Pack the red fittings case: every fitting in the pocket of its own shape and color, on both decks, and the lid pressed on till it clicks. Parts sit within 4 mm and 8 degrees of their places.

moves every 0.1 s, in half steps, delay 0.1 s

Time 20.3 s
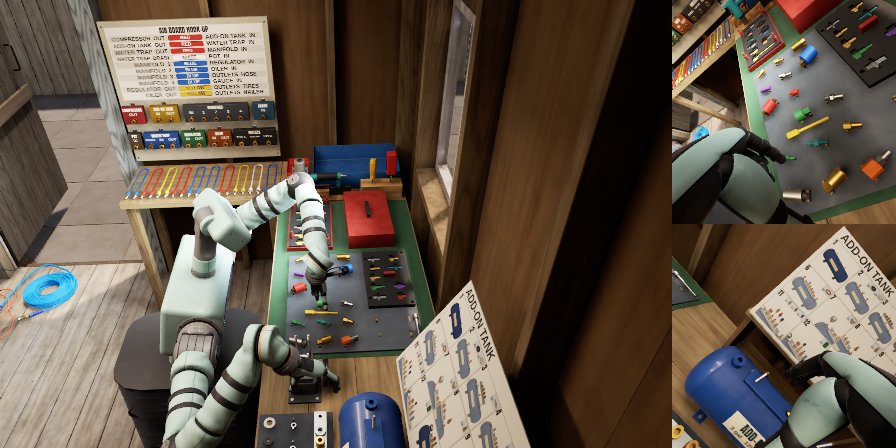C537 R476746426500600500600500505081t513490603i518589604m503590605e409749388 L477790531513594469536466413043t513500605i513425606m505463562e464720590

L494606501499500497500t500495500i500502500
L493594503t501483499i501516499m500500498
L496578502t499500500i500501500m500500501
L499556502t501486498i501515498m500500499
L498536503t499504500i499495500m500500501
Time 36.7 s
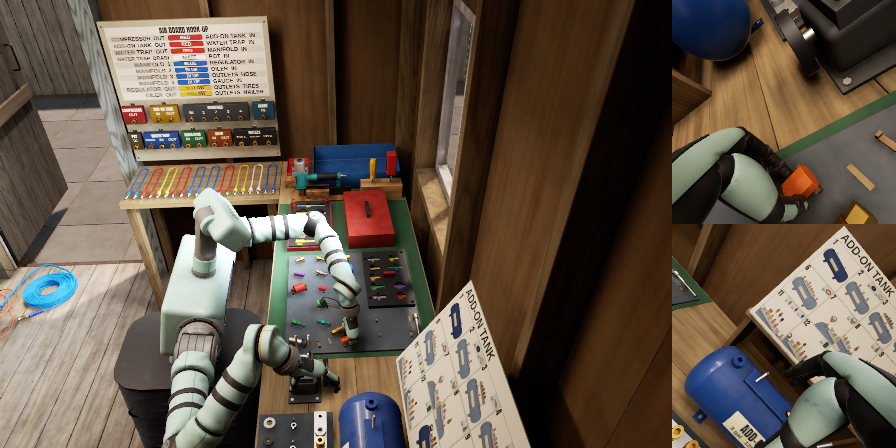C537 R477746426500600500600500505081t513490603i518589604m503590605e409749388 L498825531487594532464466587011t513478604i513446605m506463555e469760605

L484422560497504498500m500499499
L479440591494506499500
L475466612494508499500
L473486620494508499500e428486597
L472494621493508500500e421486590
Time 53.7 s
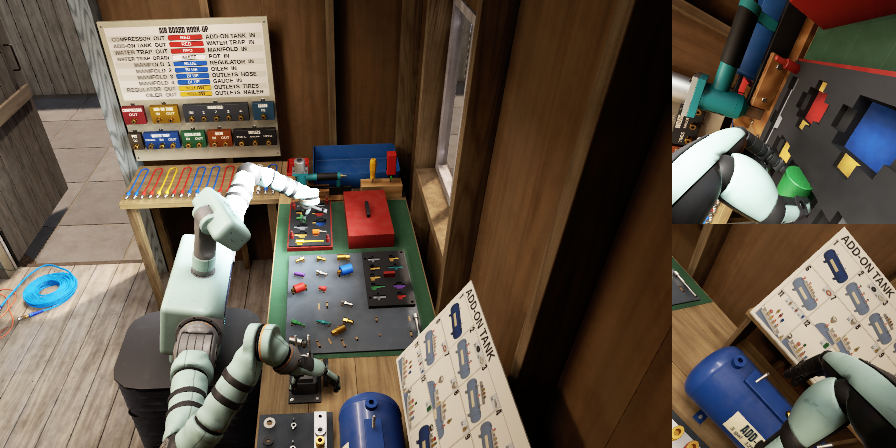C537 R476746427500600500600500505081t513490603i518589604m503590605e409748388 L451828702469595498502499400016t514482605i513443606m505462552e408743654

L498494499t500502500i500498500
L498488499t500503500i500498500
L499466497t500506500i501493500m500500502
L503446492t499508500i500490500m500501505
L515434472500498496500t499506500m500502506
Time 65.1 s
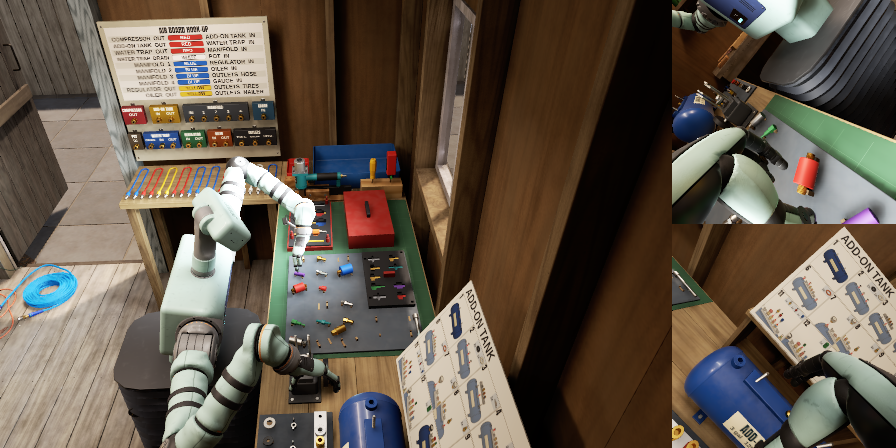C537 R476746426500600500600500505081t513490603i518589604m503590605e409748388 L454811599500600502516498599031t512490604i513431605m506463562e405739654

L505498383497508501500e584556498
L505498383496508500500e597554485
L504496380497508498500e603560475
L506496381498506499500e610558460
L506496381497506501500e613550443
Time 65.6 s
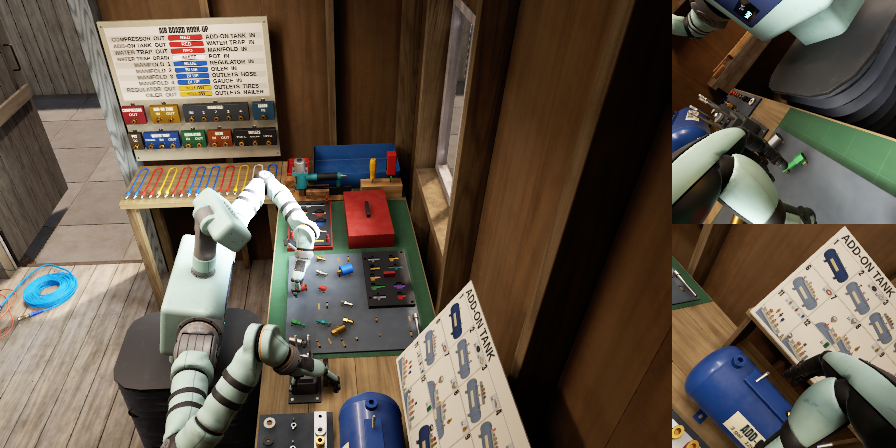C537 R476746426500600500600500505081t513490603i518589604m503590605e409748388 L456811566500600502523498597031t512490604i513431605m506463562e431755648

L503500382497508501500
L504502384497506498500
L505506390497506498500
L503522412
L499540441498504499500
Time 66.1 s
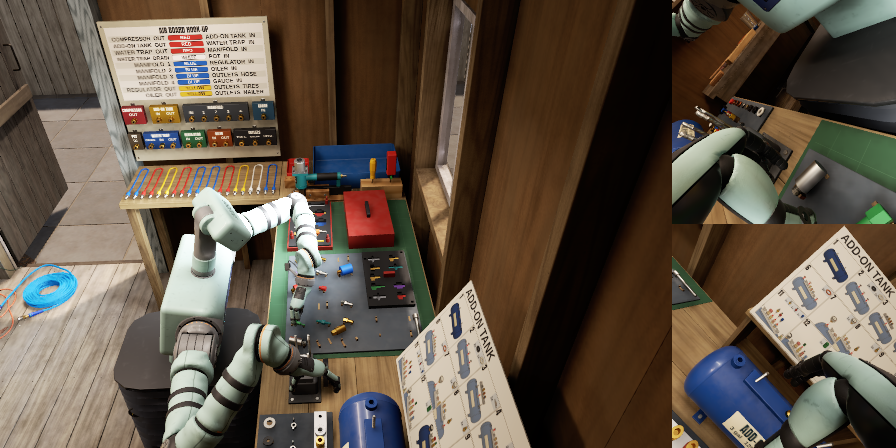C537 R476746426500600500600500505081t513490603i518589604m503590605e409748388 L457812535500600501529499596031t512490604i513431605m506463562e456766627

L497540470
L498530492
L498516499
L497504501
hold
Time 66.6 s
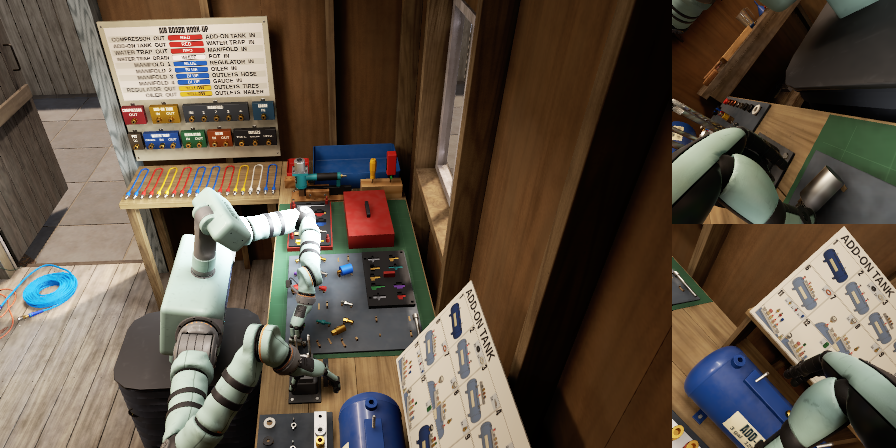C537 R476746426500600500600500505081t513490603i518589604m503590605e409748388 L457821529500600500531500595031t512490604i513431605m506463562e458771623

hold
hold
hold
L498498503
hold
L498498503
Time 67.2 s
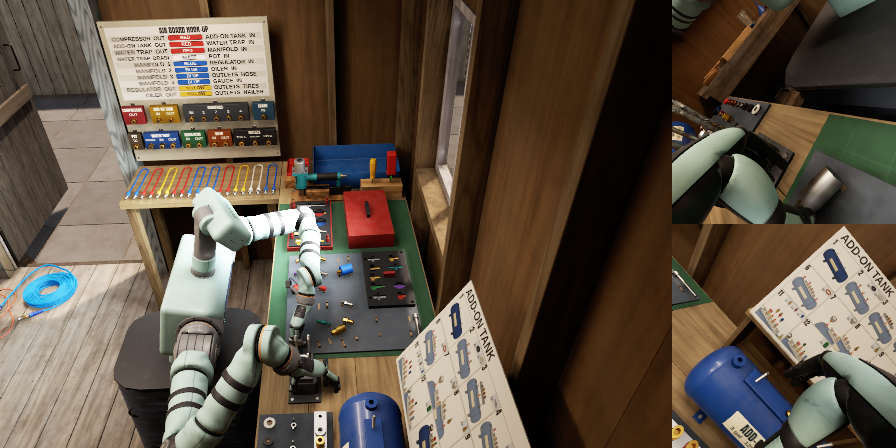C537 R476746426500600500600500505081t513490603i518589604m503590605e409748388 L457821529500600500531500595031t512490604i513431605m506463562e458771623

hold
hold
L491508504t500497500i500503500
L485522505t500495500i500505500
L488526504t500495500i500505500
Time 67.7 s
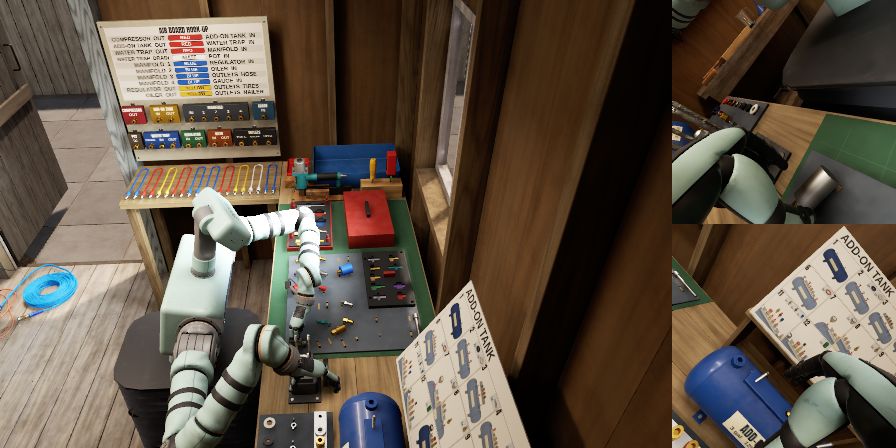C537 R476746426500600500600500505081t513490603i518589604m503590605e409748388 L456824530500600500531500595027t513488605i513434605m506463562e457773623

L491526504t500495500i500505500
L494520501t500496500i500505500e501508498
L497512501t500496500i500505500e501502498
L499504502t500496500i500505500
L499498502500500500500t500496500i500505500
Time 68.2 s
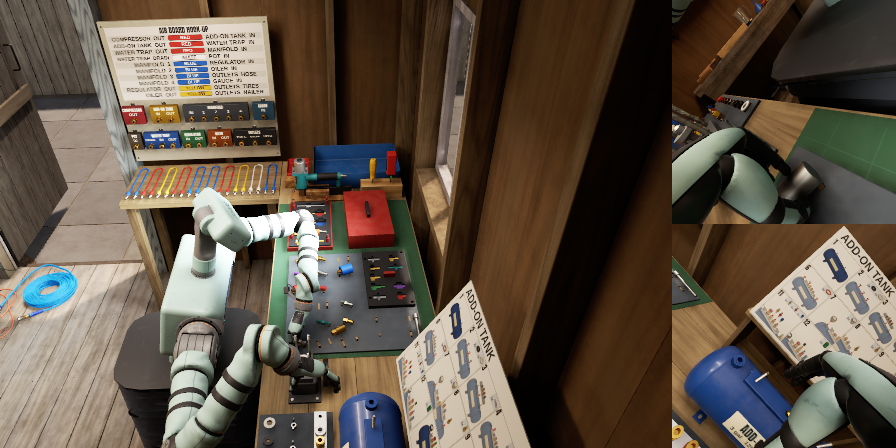C537 R476746426500600500600500505081t513490603i518589604m503590605e409748388 L455829530500600500531500595018t513482605i513441605m506463562e457775623

Lt500496500i500505500
Lt500495500i500505500
Lt500495500i500505500
Lt500498499i500502499
Lt500493498i501507498m500500499
Lt501488496i502512496m500500497
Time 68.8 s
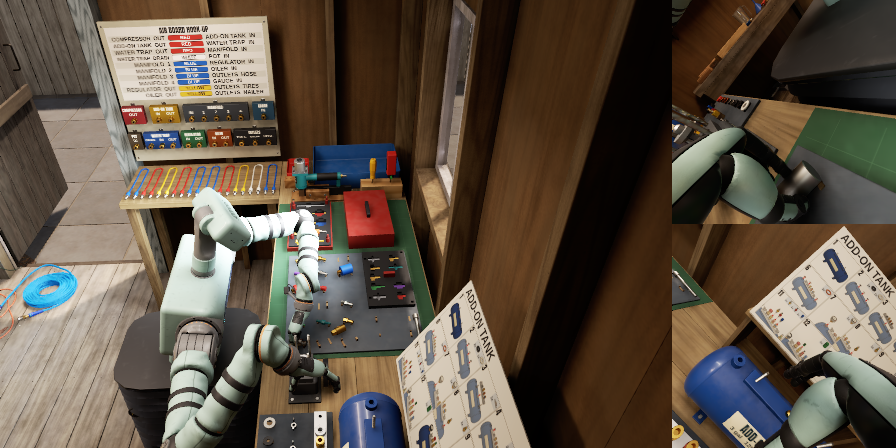C537 R476746426500600500600500505081t513490603i518589604m503590605e409748388 L455829530500600500531500595013t513479605i513445605m506463562e457775623

L499494502t501486496i502513496
L498474503i502514496m500500497
L497448508500502500500m500500497
L495430530500518500500
L496424556500536500500m500500497
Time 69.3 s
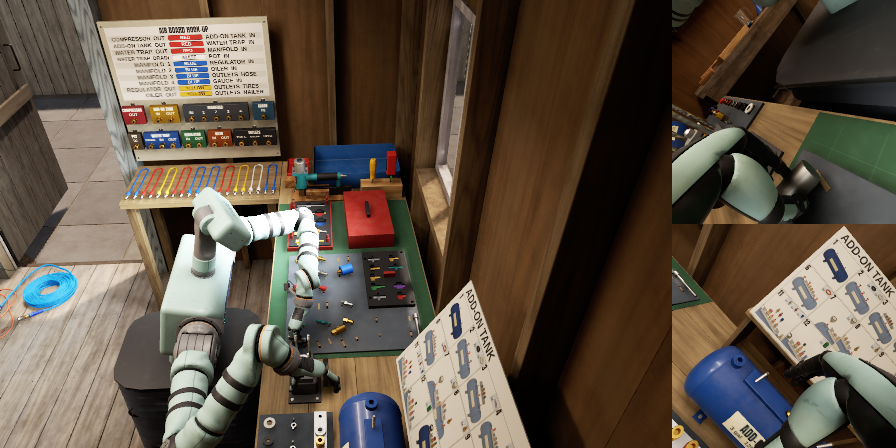C537 R476746426500600500600500505081t513490603i518589604m503590605e409748388 L455821532500600500533500594011t513478604i513446605m506463558e456768626

L494442586500546500500
L493466609499550502500
L494484616501554503500m500500498
L494494619502556501500
L493496621502558501500
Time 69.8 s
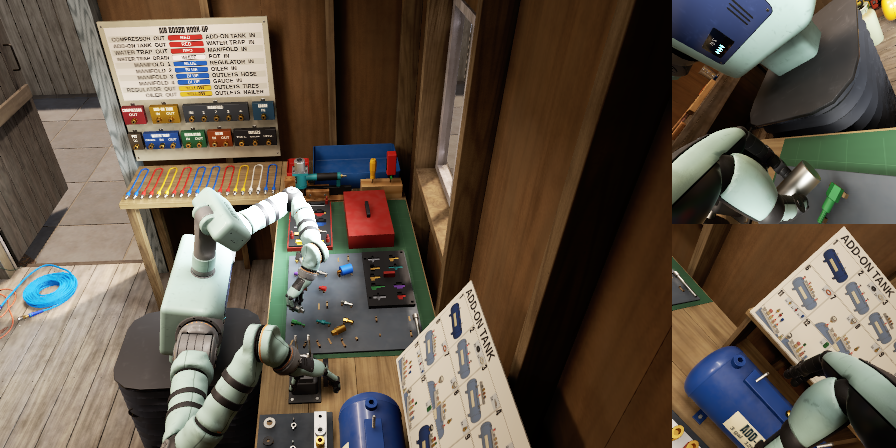C537 R476746426500600500600500505081t513490603i518589604m503590605e409748388 L454811558501600500572500570011t513478604i513446605m506463555e444756640

L493496621502562501500
L493498621503564499500
L493498621504564500500
L493498621503564502500
L494498619503566502500
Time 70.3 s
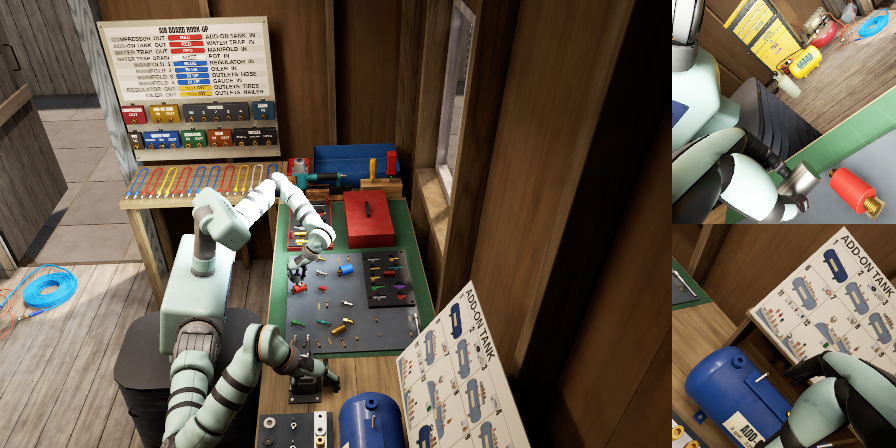C537 R476746426500600500600500505081t513490603i518589604m503590605e409748388 L453811592501600499598500518011t513478604i513446605m506463554e431746647

L494498619504566500500
L493498621503566499500
L493496621503566499500
L493496621504564500500
L493498621504564500500
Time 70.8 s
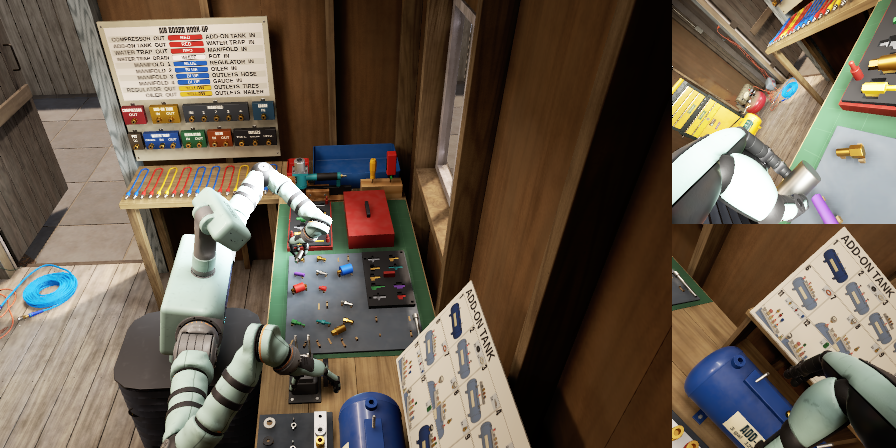C537 R476746426500600500600500505081t513490603i518589604m503590605e409748388 L453811625500600499591499458011t513478604i513446605m506463554e417738651

L492498620503564499500
L492496620503564499500
L493496621503562499500
L493496621503558499500
L492498620503556499500
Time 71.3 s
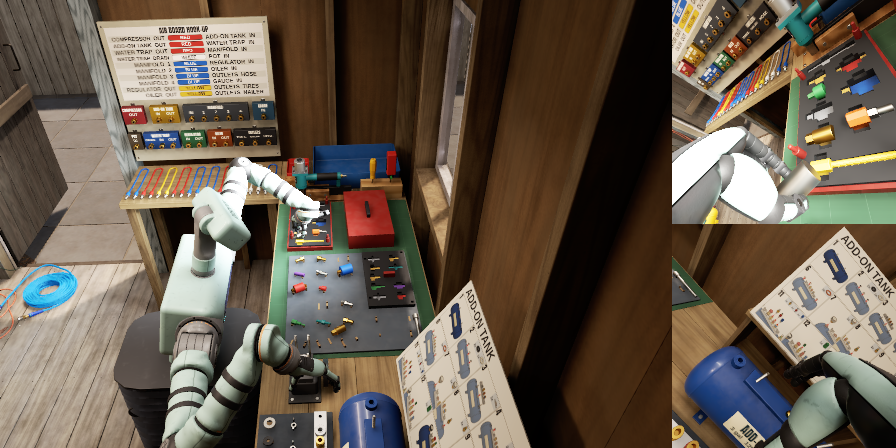C537 R476746427500600500600500505081t513490603i518589604m503590605e409748388 L452811658500600498552499414011t513478604i513446605m506463554e397735653

L493504618503554499500e446500497
L492512611503550499500
L492530585504542498500
L493546557504534498500
L495542530501520498500
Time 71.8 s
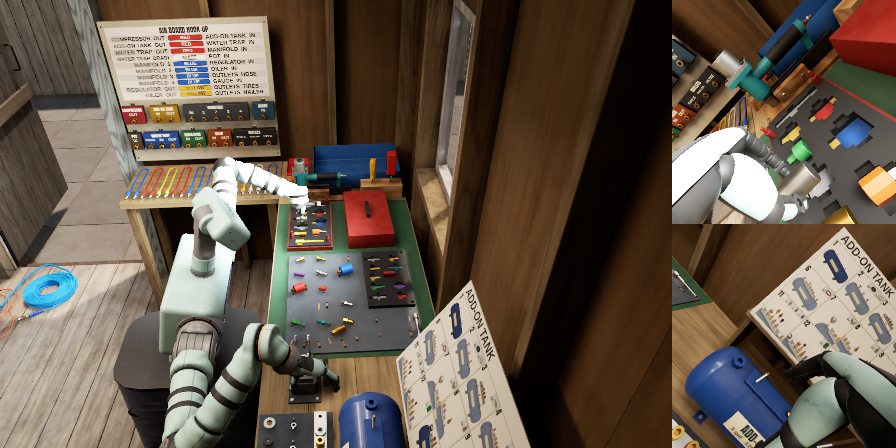C537 R476746427500600500600500505081t513490603i518589604m503590605e409748388 L451816686499600499509500400011t513478604i513446605m506463554e389736653

L496530510
L497514501
hold
hold
hold
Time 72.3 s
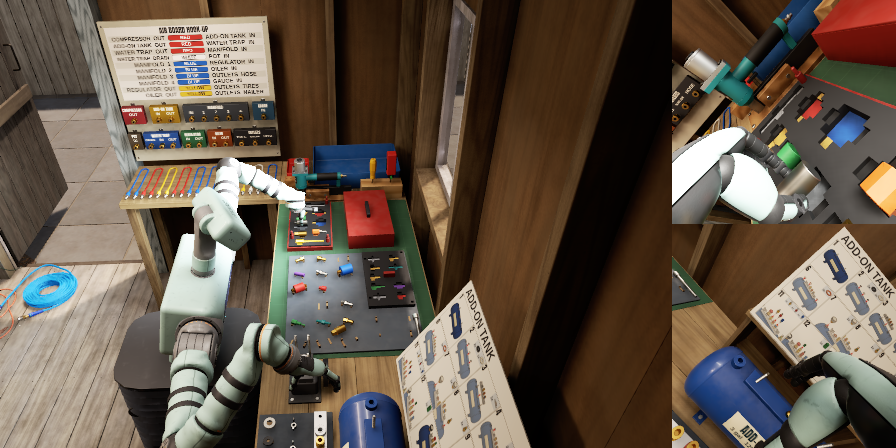C537 R476746427500600500600500505081t513490603i518589604m503590605e409748388 L451823688500600500503500400011t513478604i513446605m506463554e391736653

hold
hold
hold
L499496497
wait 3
L497500501
L497506501499500502500
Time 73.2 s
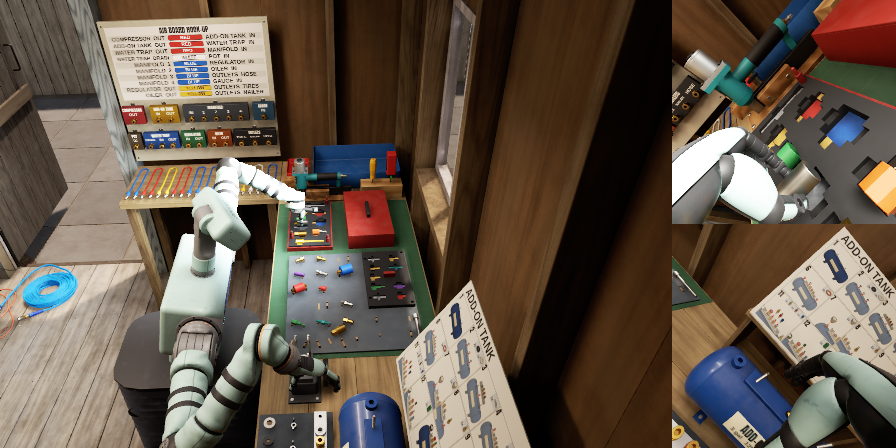C537 R476746427500600500600500505081t513490603i518589604m503590605e409748388 L451823688500600500503500400011t513478604i513446605m506463554e391736653

L497514501
L498518499
L498514499
L498506499
hold
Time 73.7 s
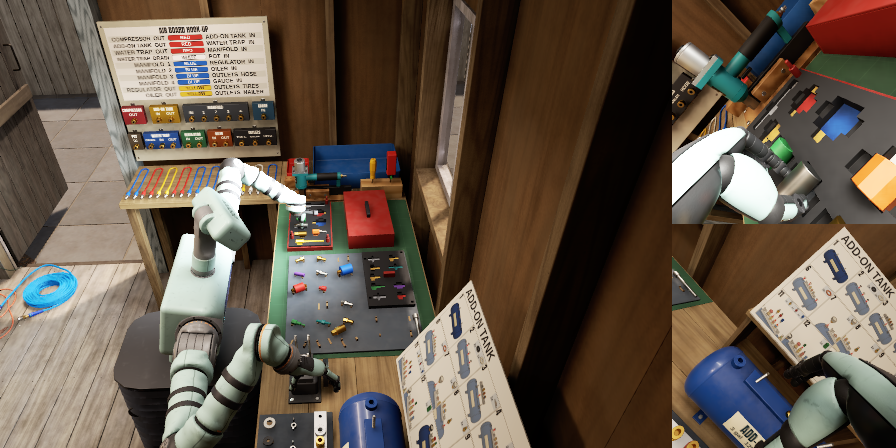C537 R476746427500600500600500505081t513490603i518589604m503590605e409748388 L451827688499600499503499400011t513478604i513446605m506463554e394737654

hold
L497496501t500490498i502511497m500500499
L497496501498500499500t500497499i501504499
L497496501497500501500t500501500i500499500m500500501
L500496500497500501500t500501500m500500501
L500494500t500501500i499498500
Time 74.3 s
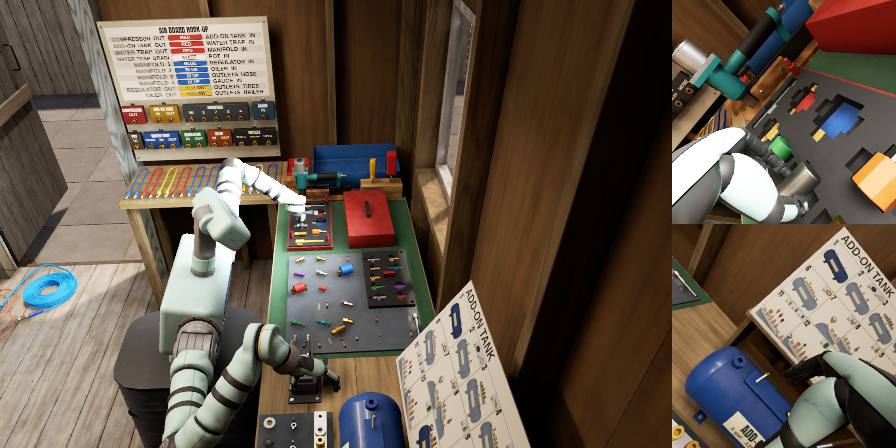C537 R476746427500600500600500505081t513490603i518589604m503590605e409748388 L451827688499600498503498400013t513479604i513445606m506463554e394737654

L498488499t500502500i500498500
L500466496t500506500i500493500m500500501
L505442489500504500500t500504500m500499503
L523430467500512500500m500501506
L543434442500518500500m499501506
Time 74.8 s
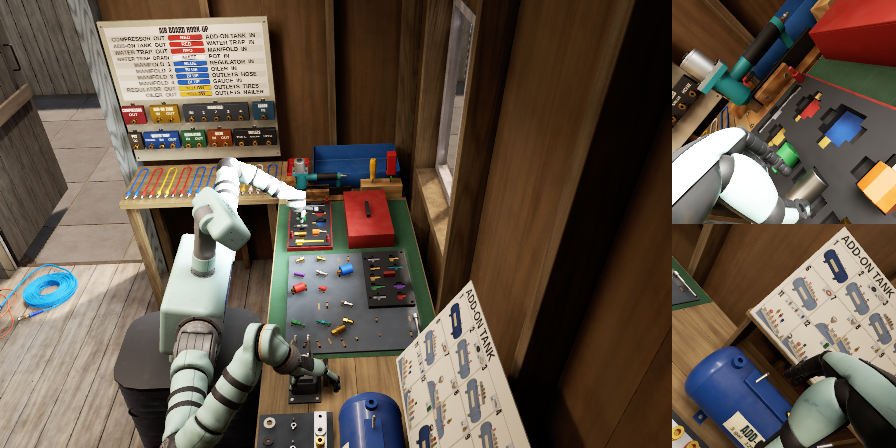C537 R476746427500600500600500505081t513490603i518589604m503590605e409748388 L453819686499600497501497400021t512484604i512438606m506462556e389735653

L559456424500522500500
L569478411500526500500m500500503
L573492406500528500500
L574496404500528500500
L573498406500530500500
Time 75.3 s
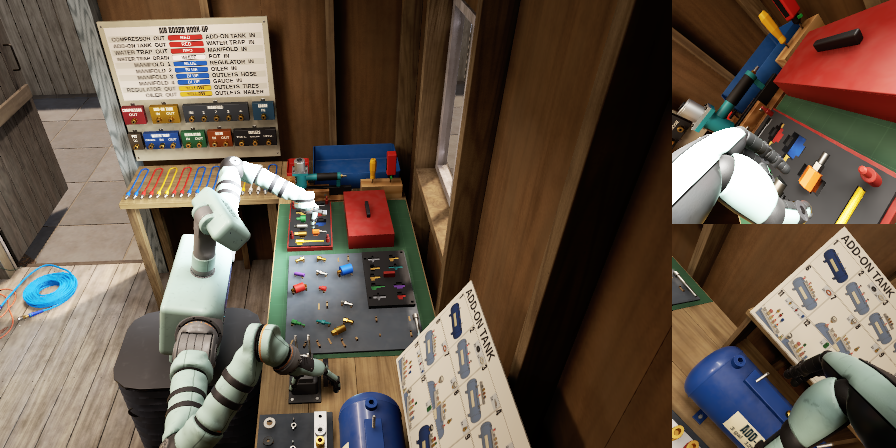C537 R476746427500600500600500505081t513490603i518589604m503590605e409748388 L470811663498600499477498403021t512484604i513437606m506464562e400736653

L573498406500530500500
L573496406500532500500e580504489
L573496406498532499500
L573496406498532499500
L571498405500532500500
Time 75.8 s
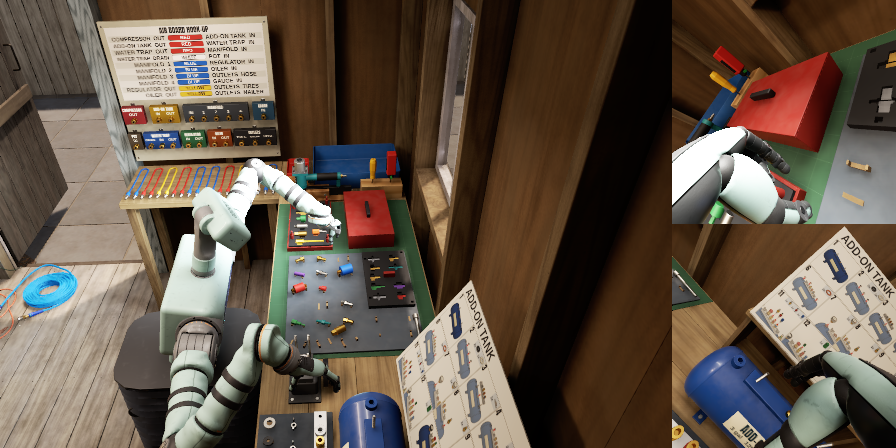C537 R476746426500600500600500505081t513490603i518589604m503590605e409748388 L491811637497600500449498414021t512484604i513437606m506464562e422737650

L570498407500532500500
L571496408498532499500
L573496406499534497500
L573496406499534497500
L571498408501532498500
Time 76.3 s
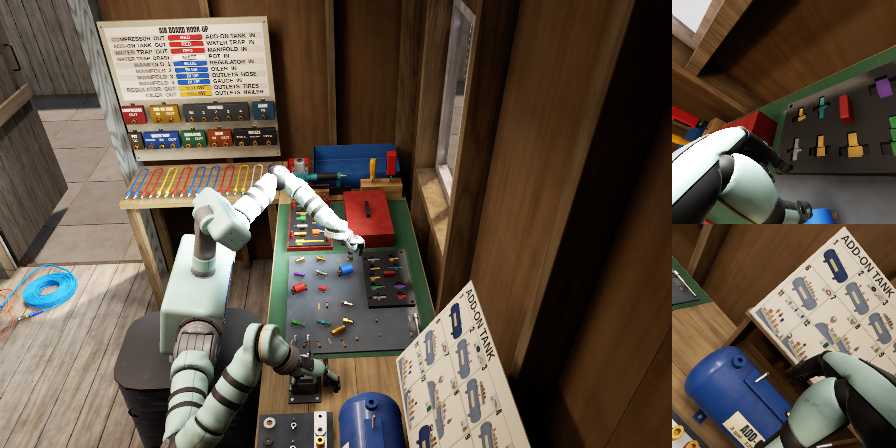C537 R476746426500600500600500505081t513490603i518589604m503590605e409748388 L511811610497600501425498434021t512484604i513437606m506464562e443740639

L571498408501532498500
L571496408499532497500
L571496408499532497500
L571496408499532497500
L571496408499530497500
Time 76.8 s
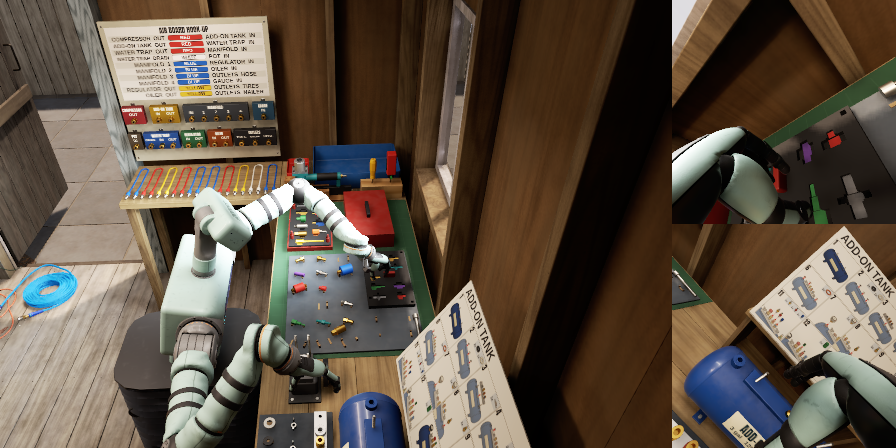C537 R476746426500600500600500505081t513490603i518589604m503590605e409749388 L532811583497600503408499460021t512484604i513437606m506464562e460744620

L573498409499528497500
L572498411499528497500
L571504412499528497500
L565512418499524497500
L550532439498520496500
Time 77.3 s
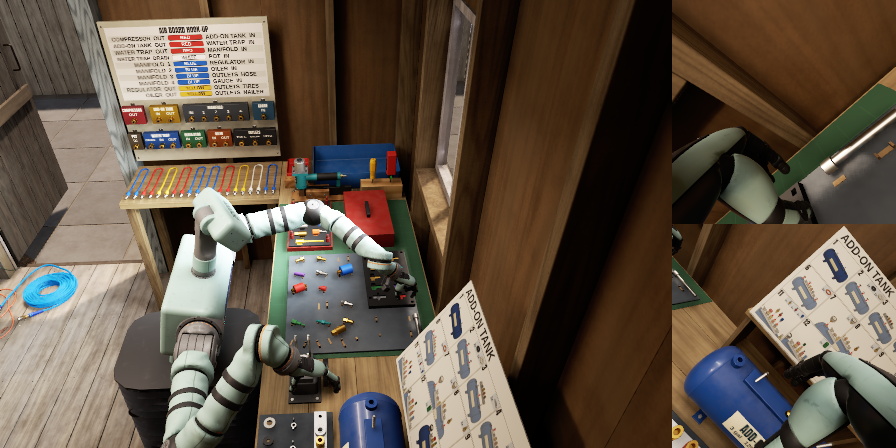C537 R476746426500600500600500505081t513490603i518589604m503590605e409749388 L552812556498600504401498486021t512484604i513437606m506464562e471753594

L530548462498516496500
L514544485499508497500
L504530500
L500516504499500497500
hold
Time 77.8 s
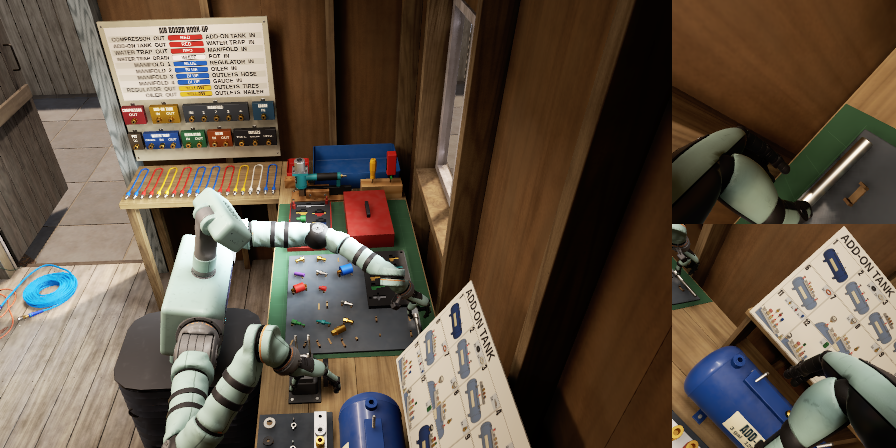C537 R476746426500600500600500505081t513490603i518589604m503590605e409748388 L558822548499600503400499495021t512484604i513437606m506464562e472762585

hold
hold
hold
hold
L494496506
hold
